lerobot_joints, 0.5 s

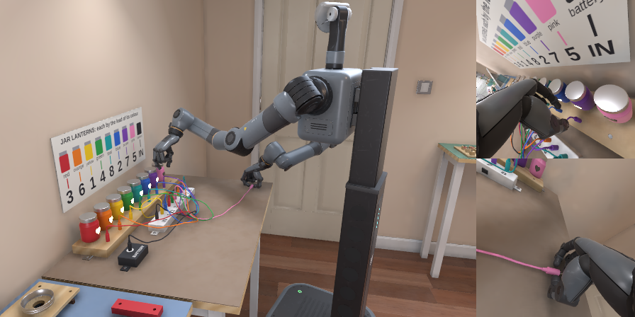R joints 9 31 -70 112 -19 -81 87, 389 -35 -2, 0 0 -100, 99 -16 0, 7, tips 17 29 107, 25 63 108, 6 44 75, -13 40 67. L joints 46 9 -22 57 -9 -103 92, 674 236 134, -7 0 -100, -27 -96 2, 9, tips 24 -26 124, 25 -67 125, 6 -35 75, -12 -33 68. Torso joints 728. Base. Camera -283 1255 617, 48 -82 -31, -86 -50 1
{"right_j1.pos": 8.9, "right_j2.pos": 30.7, "right_j3.pos": -70.0, "right_j4.pos": 111.5, "right_j5.pos": -18.9, "right_j6.pos": -81.1, "right_j7.pos": 86.8, "right_grip.pos": 7, "right_thumb_x.pos": 17.0, "right_thumb_y.pos": 29.5, "right_thumb_z.pos": 107.0, "right_index_x.pos": 25.4, "right_index_y.pos": 62.7, "right_index_z.pos": 108.5, "right_middle_x.pos": 5.6, "right_middle_y.pos": 43.6, "right_middle_z.pos": 75.0, "right_ring_x.pos": -13.1, "right_ring_y.pos": 40.0, "right_ring_z.pos": 66.7, "left_j1.pos": 46.0, "left_j2.pos": 9.5, "left_j3.pos": -21.7, "left_j4.pos": 56.5, "left_j5.pos": -9.5, "left_j6.pos": -102.6, "left_j7.pos": 92.5, "left_grip.pos": 9, "left_thumb_x.pos": 24.1, "left_thumb_y.pos": -25.7, "left_thumb_z.pos": 123.7, "left_index_x.pos": 25.3, "left_index_y.pos": -66.9, "left_index_z.pos": 124.9, "left_middle_x.pos": 5.6, "left_middle_y.pos": -35.4, "left_middle_z.pos": 74.8, "left_ring_x.pos": -12.5, "left_ring_y.pos": -33.3, "left_ring_z.pos": 67.8, "t1.pos": 727.6, "forward.pos": 0.0, "left.pos": 0.0, "turn_left.pos": 0.0}

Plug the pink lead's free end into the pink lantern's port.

{"right_j1.pos": 8.9, "right_j2.pos": 30.7, "right_j3.pos": -70.1, "right_j4.pos": 111.4, "right_j5.pos": -18.8, "right_j6.pos": -81.1, "right_j7.pos": 86.8, "right_grip.pos": 0, "right_thumb_x.pos": 17.0, "right_thumb_y.pos": 34.9, "right_thumb_z.pos": 107.9, "right_index_x.pos": 24.1, "right_index_y.pos": 55.1, "right_index_z.pos": 109.3, "right_middle_x.pos": 5.6, "right_middle_y.pos": 43.4, "right_middle_z.pos": 74.3, "right_ring_x.pos": -13.1, "right_ring_y.pos": 40.1, "right_ring_z.pos": 66.6, "left_j1.pos": 46.1, "left_j2.pos": 9.5, "left_j3.pos": -21.7, "left_j4.pos": 56.4, "left_j5.pos": -9.5, "left_j6.pos": -102.6, "left_j7.pos": 92.5, "left_grip.pos": 9, "left_thumb_x.pos": 24.0, "left_thumb_y.pos": -25.1, "left_thumb_z.pos": 123.7, "left_index_x.pos": 25.1, "left_index_y.pos": -66.2, "left_index_z.pos": 124.4, "left_middle_x.pos": 5.6, "left_middle_y.pos": -35.5, "left_middle_z.pos": 74.8, "left_ring_x.pos": -12.8, "left_ring_y.pos": -33.3, "left_ring_z.pos": 67.9, "t1.pos": 727.4, "forward.pos": 0.1, "left.pos": 0.0, "turn_left.pos": 0.0}
